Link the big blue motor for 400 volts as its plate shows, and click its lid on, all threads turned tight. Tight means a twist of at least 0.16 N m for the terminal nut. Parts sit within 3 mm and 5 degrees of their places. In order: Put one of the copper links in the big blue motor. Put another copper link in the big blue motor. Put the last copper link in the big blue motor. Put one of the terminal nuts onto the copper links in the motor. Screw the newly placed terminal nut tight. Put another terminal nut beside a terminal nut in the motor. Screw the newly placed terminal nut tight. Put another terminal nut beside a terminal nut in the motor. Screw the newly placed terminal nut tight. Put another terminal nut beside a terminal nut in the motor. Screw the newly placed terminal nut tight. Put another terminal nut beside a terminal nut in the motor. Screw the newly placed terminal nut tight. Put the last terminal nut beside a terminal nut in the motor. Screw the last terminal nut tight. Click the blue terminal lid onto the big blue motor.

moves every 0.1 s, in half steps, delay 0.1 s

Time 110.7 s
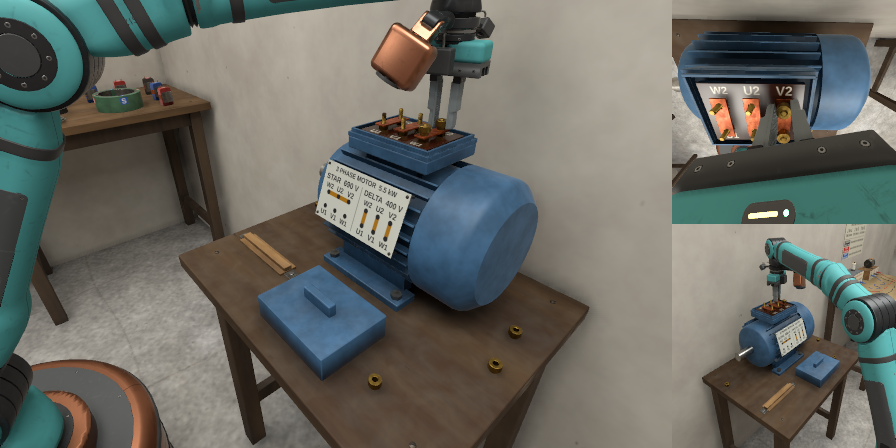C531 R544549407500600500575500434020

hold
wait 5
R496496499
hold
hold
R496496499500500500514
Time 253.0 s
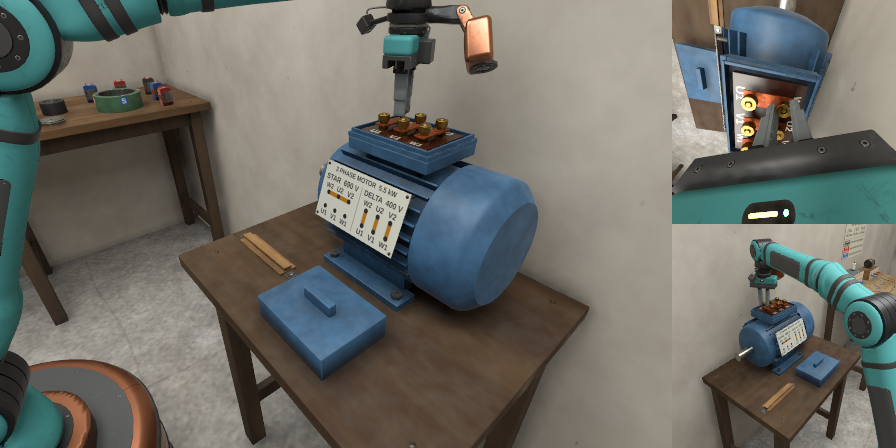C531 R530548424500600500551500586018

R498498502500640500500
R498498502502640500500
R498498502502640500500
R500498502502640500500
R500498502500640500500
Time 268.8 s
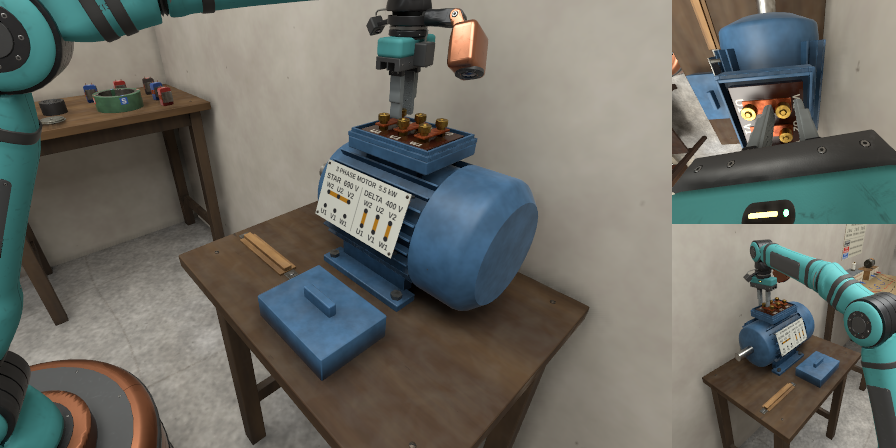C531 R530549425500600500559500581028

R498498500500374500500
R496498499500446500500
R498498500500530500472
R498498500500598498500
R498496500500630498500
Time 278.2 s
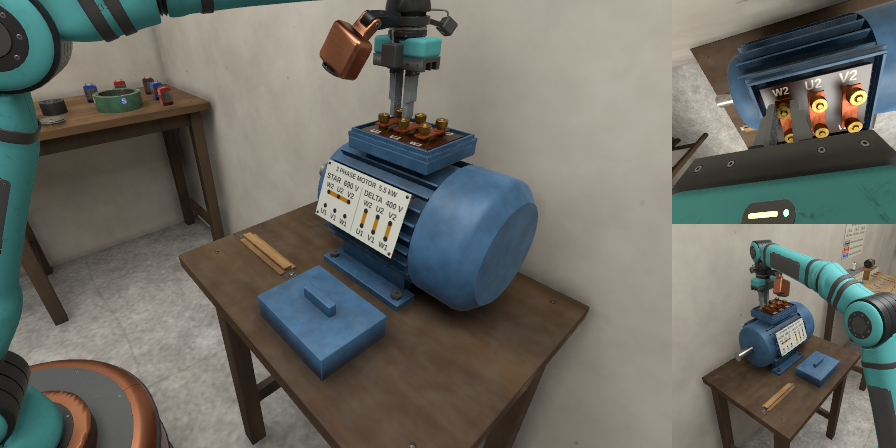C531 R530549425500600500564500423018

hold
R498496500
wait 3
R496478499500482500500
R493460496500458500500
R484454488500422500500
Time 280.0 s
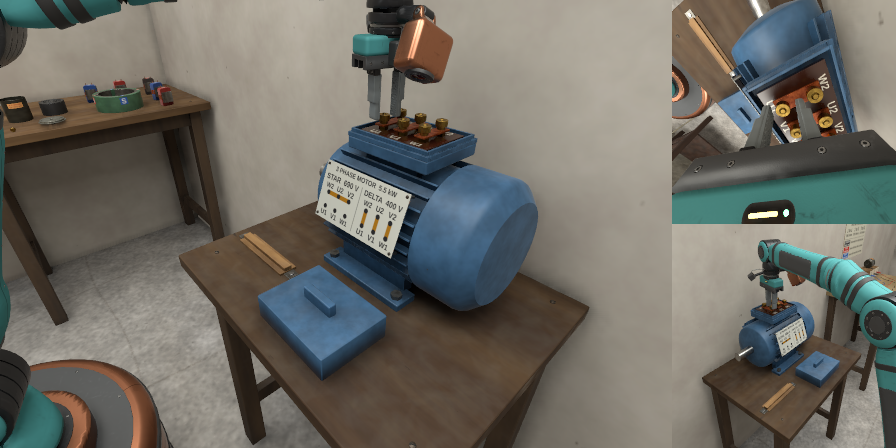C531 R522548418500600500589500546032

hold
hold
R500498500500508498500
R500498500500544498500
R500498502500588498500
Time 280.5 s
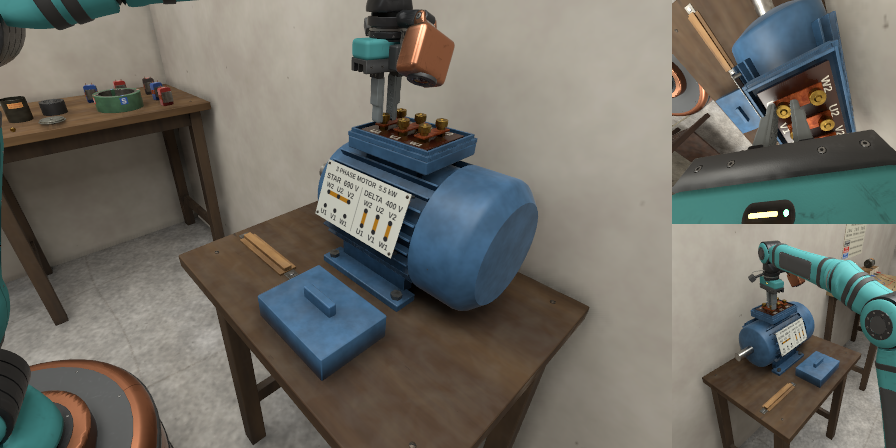C531 R521549417500600500589500546019

R498498502500626500500
R500498502500644500500
R500498500500650500500
R500498500500644500500
R498498500500604500500
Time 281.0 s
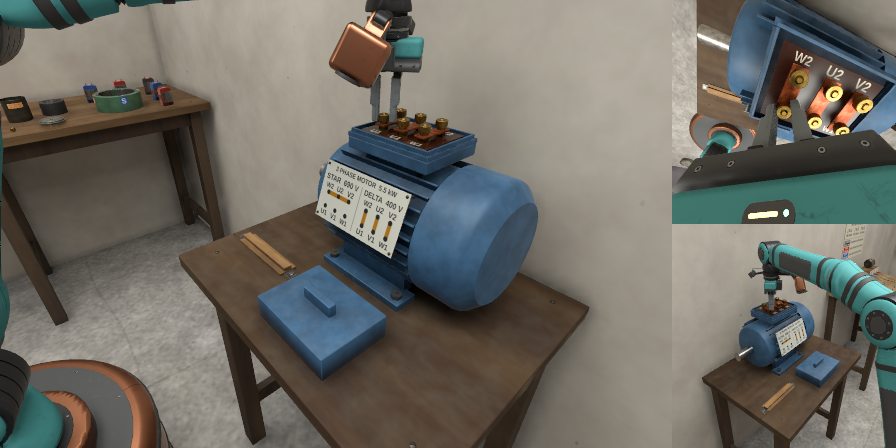C531 R521549417500600500593500464019

R498498500500560500500
hold
hold
hold
hold
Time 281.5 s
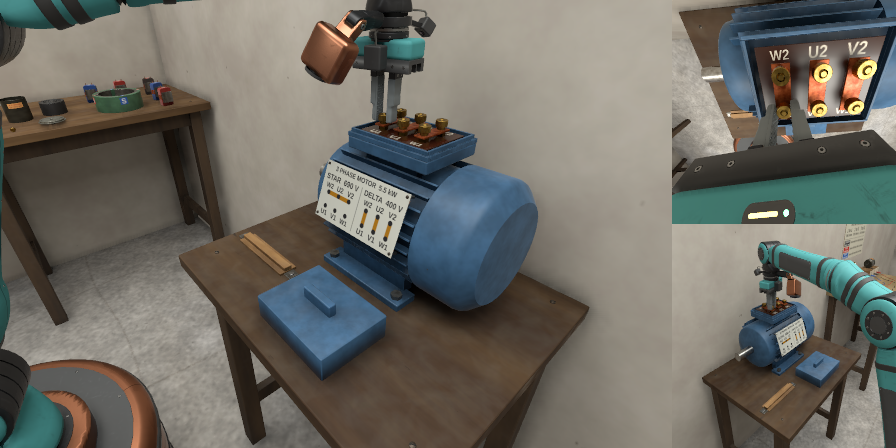C531 R521549417500600500575500434019

R498498500500502500513
hold
hold
R498496500
hold
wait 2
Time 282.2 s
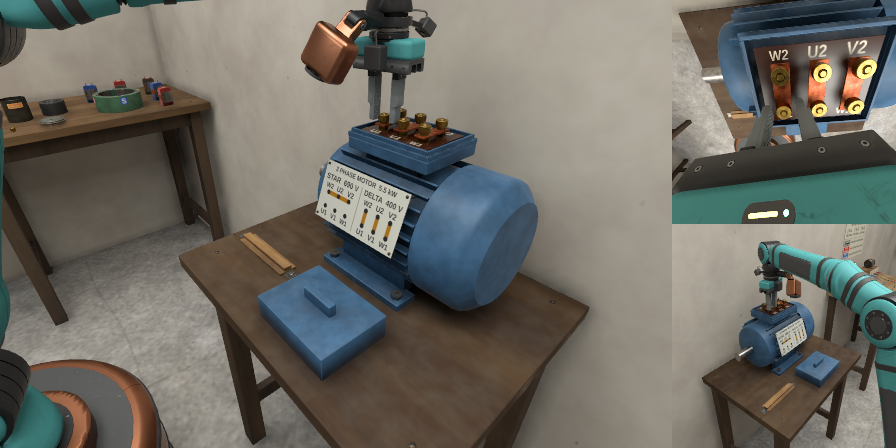C531 R521549417500600500575500433032

R498478500
R495460495500496500500
R480450471498480502500
R462458442495458503540
R444480413491428504540
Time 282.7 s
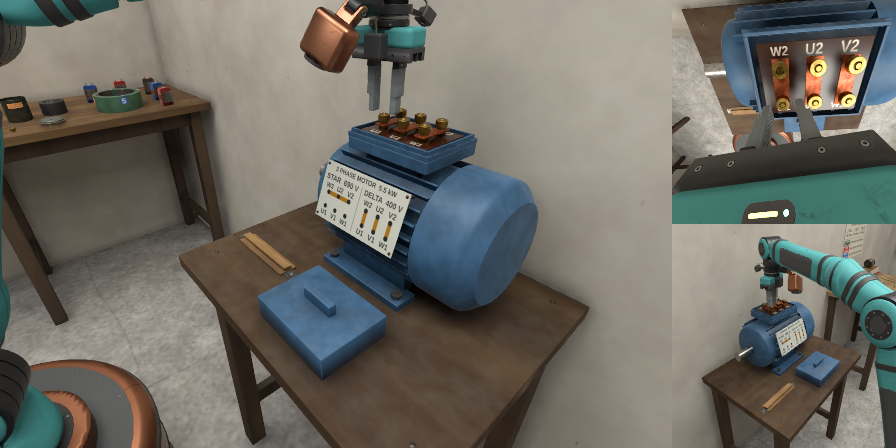C531 R520544416500600499578500437032

R435506399487404505540
R435526397481388504535
R442538403479382503500
R449542410478380499500
R455546418478380497500
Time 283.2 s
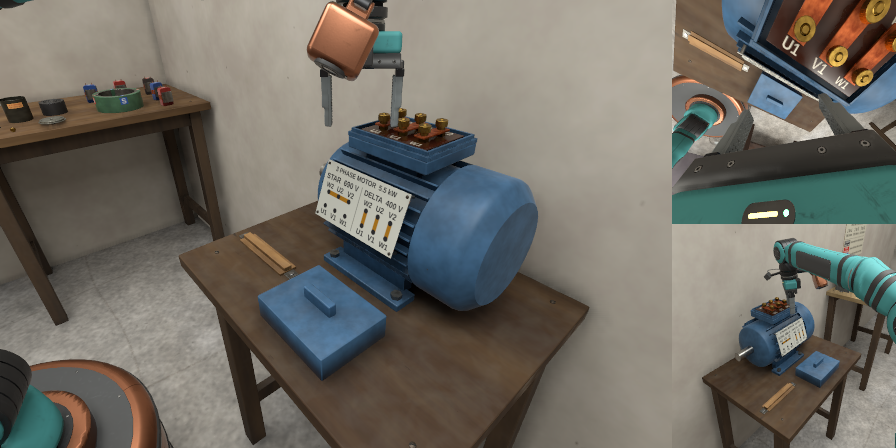C531 R509546396501599489600499500092

R458548425479380493500
R463552430480380489500
R465556437483380486500
R468560442486380482500
R469566448488380481500
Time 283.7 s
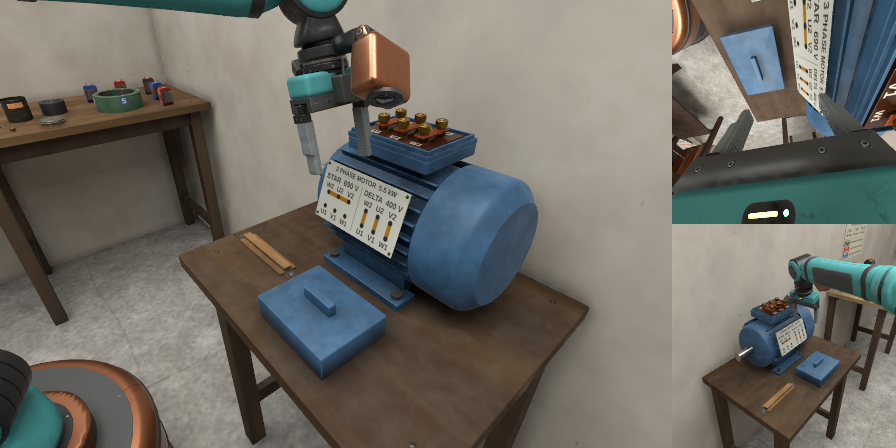C531 R502557382518597484568500574092

R472570453492380480500
R472572459494386480500
R475572464498394481500
R476574470500404482500
R478576472504410482500
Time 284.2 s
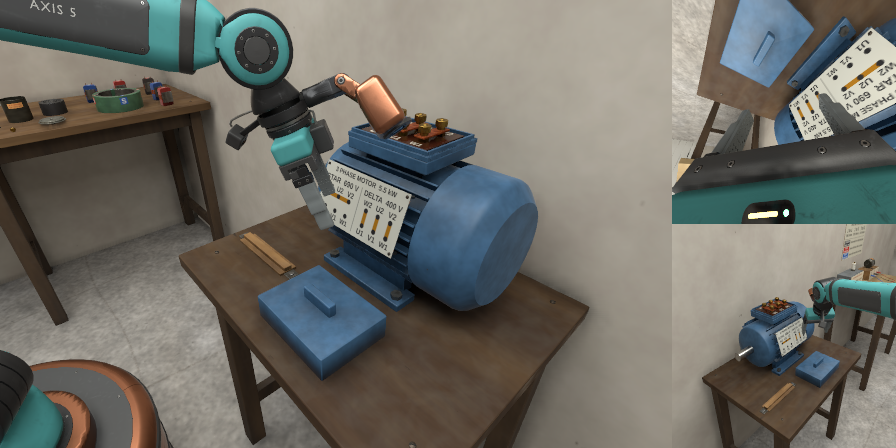C531 R496571373537593502495500600092

R477580474505414485500
R478588472505422487500
R474602470505430489500
R476600470504448491500
R479584475
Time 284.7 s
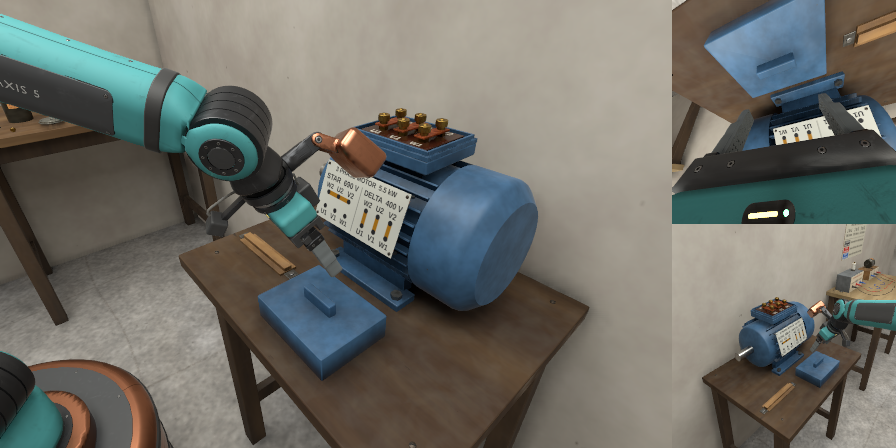C531 R492589368538589526443500582092

R486554482
R492528492500496500500
R495510497
hold
hold
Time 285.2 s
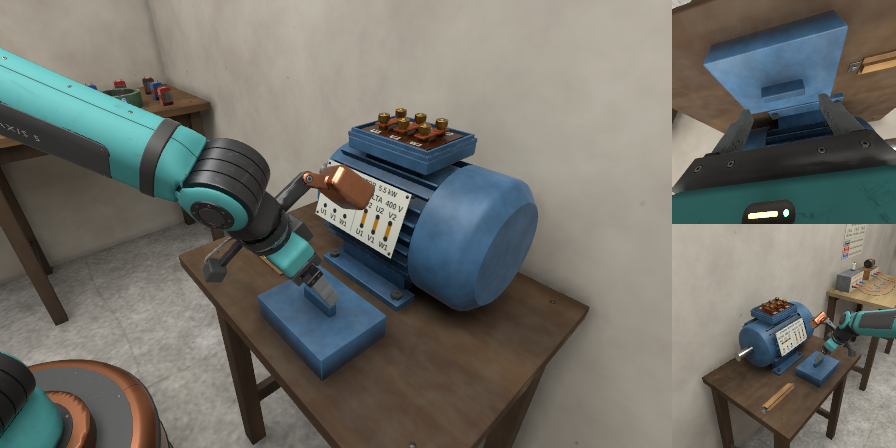C531 R490599365536588531436500577092

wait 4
R503514505
R508530508
R515548514500502500500
R517554514
R513548513
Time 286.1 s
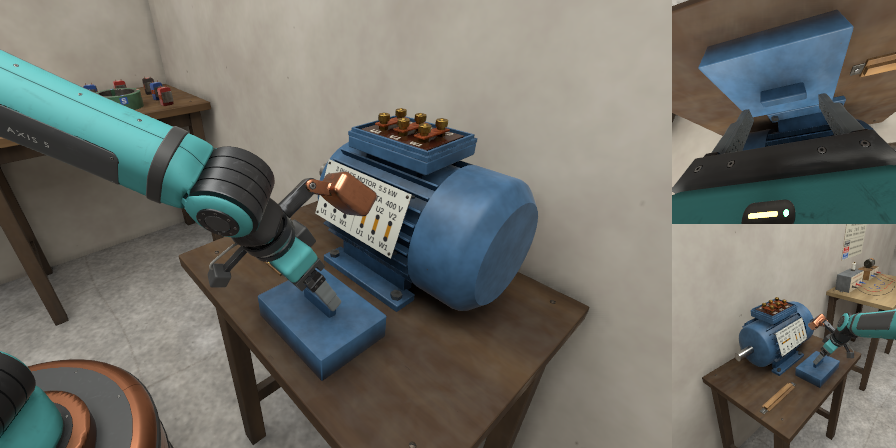C531 R491603366536588530436500577092

R510538510
R505522507
hold
hold
hold
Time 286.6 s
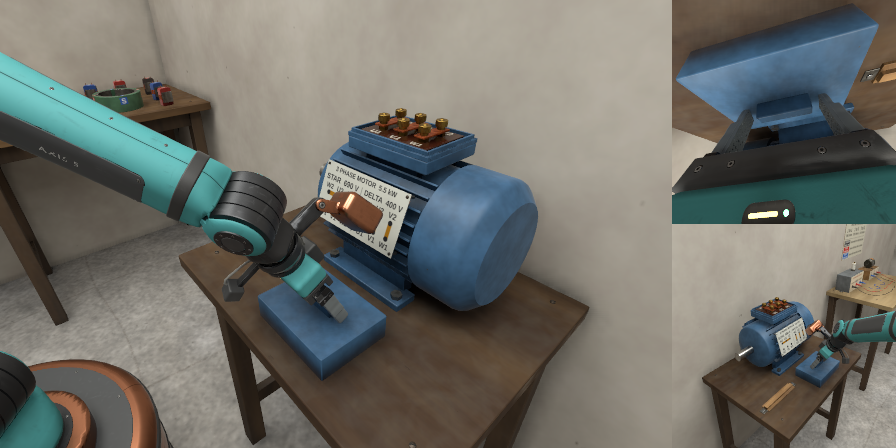C531 R494610368536588530436500577092

R498498500500500500460
R498498500500500500460
R498498500500500500460
R498498500500500500460
R498498500500500500490
R498498500500500500490
R498498500500500500490
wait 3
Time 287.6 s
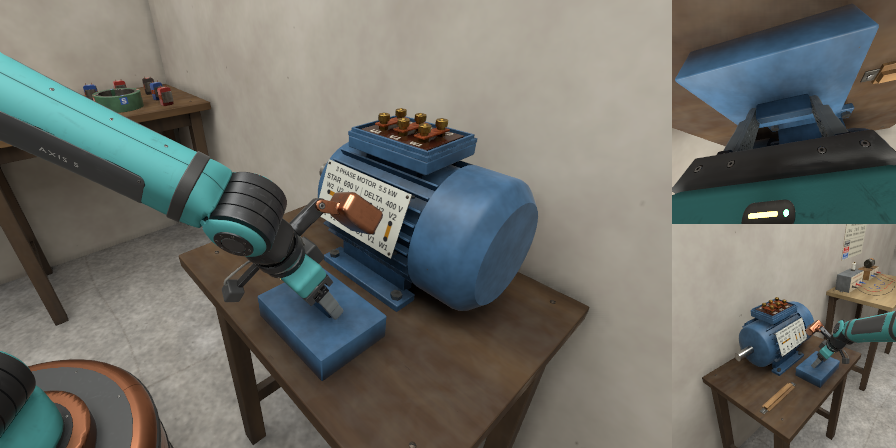C531 R494610368536588530436500577070

hold
R500476502
R500452502
R503412505
R502384509
R506360512
R509352516
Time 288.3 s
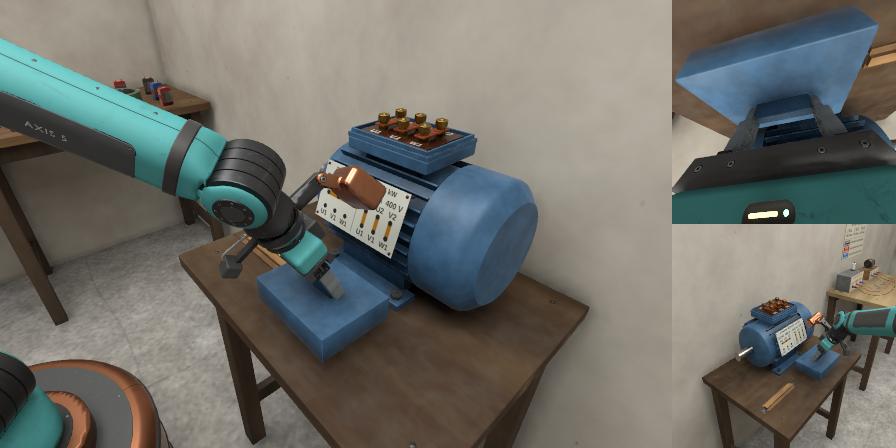C531 R494598369536588530436500577070

R511346517
R510348519
R510348519
R512348519
R512348519
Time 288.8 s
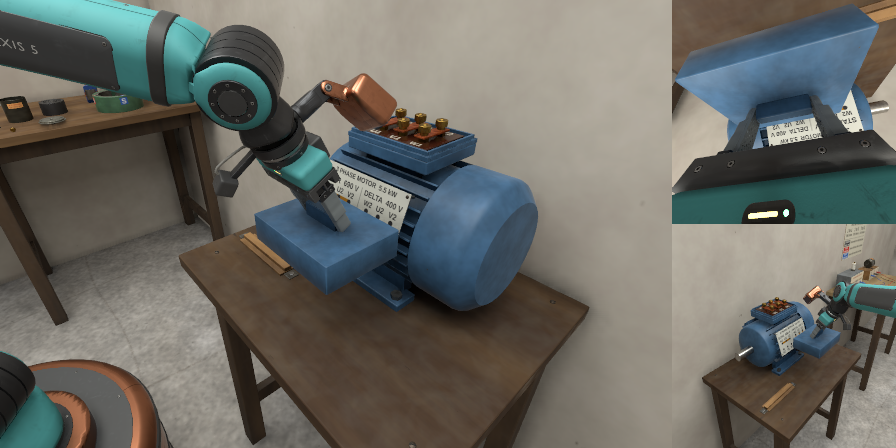C531 R497569372536588530436500577070

R511348517
R511350517
R512348519500498498500
R517352524
R522354530
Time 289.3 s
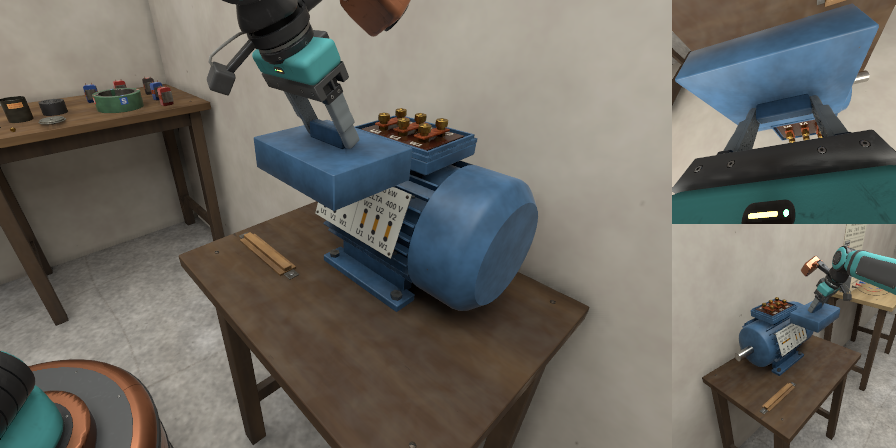C531 R499539376536588530436500577070

R533362542
R547374556
R563404574
R580438590
R589482598
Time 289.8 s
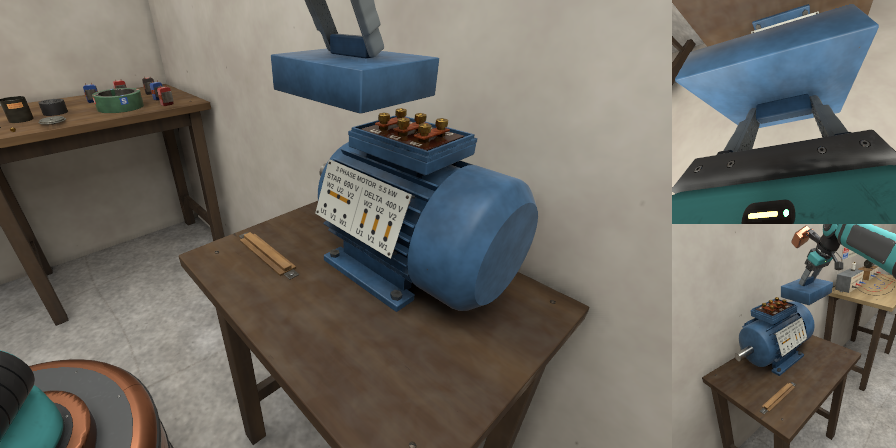C531 R508515386536588530436500577070

R592516601
R589546598
R585564593
R576578583
R566586572
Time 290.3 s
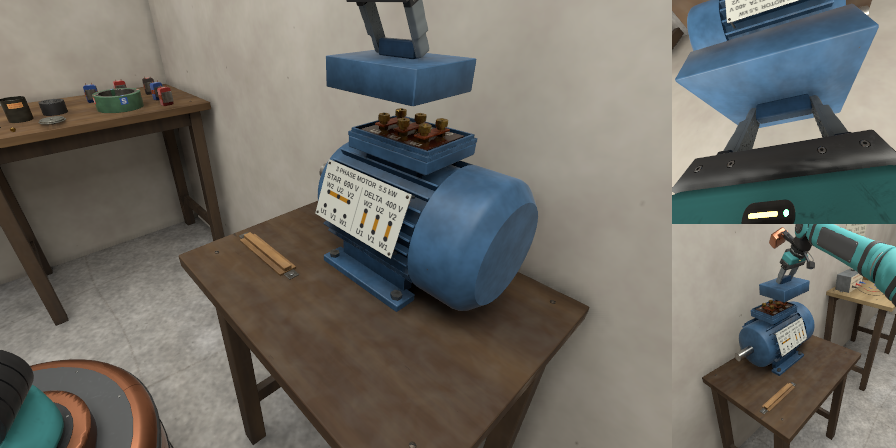C531 R526521405536588530436500577070

R542582549
R522570528
R504544509
hold
R497504497
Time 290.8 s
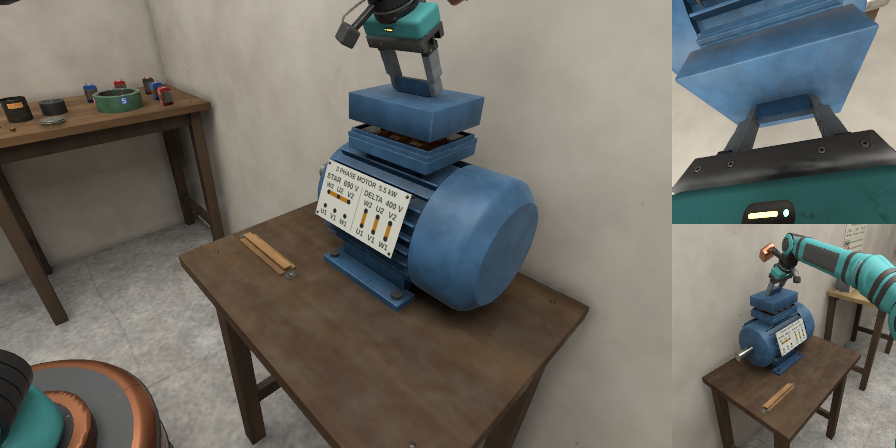C531 R534536413536588530436500577070

hold
hold
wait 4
R498500502498500502500
R498508502
R498514502
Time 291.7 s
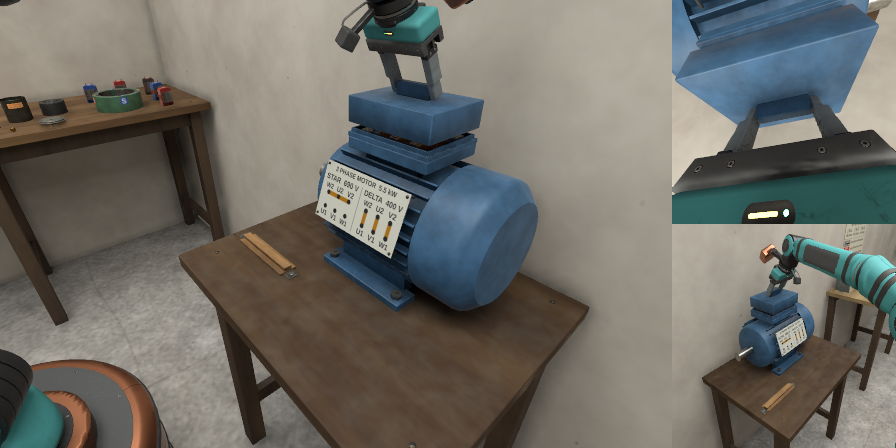C531 R534536413536588530436500577070

R498516502
R498516502
R498518500
R498520500
R496520499
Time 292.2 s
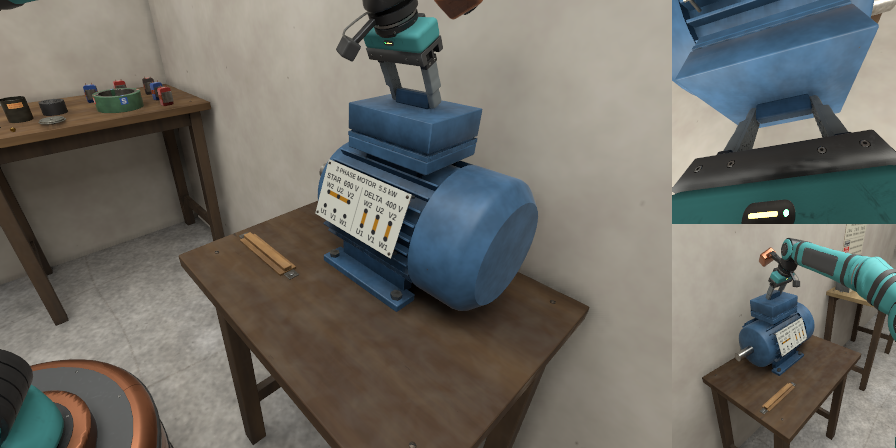C531 R534540413536589529436500577070

R498524500
R498530500
R498534500
R498536502
hold
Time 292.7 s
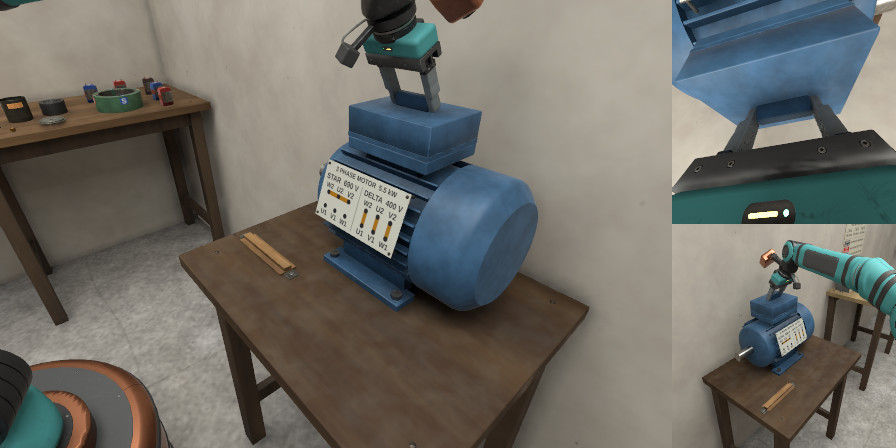C531 R534541413537588531436500576070

hold
R498524502
R498512502
R498500502
R498492500
R498490500
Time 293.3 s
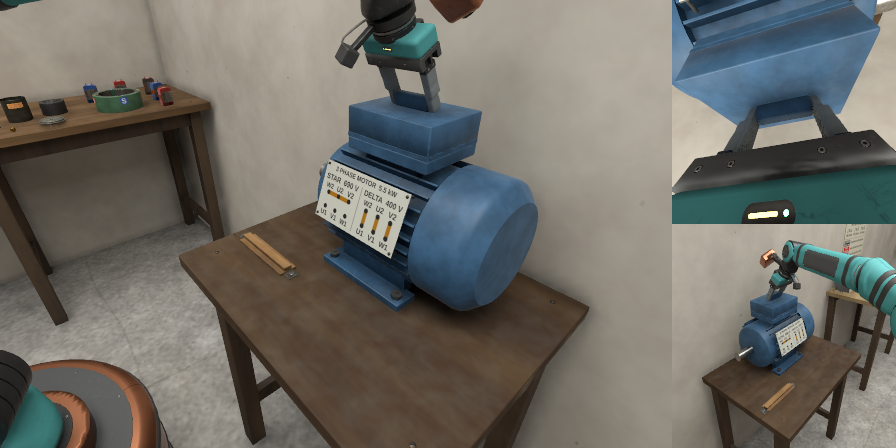C531 R534541413537588531436500576070

hold
hold
hold
hold
R498494502500500500530
R496494499
